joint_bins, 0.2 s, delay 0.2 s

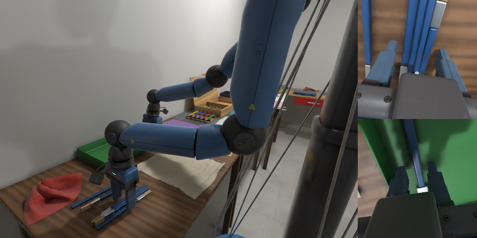R joints -15 34 41 -1 -69 -75, 613 -82 36, 10 0 -99, 99 0 10, 30. L joints 18 -5 94 0 -88 -113, 382 313 25, 0 0 -100, -100 9 0, 58. Torso joints 777. Base. Camera -2 626 456, 50 -80 -32, -84 -54 4

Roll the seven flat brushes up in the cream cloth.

128 134 114 128 135 128 82 128 128 125 128 130 128 158 128 128 128 128
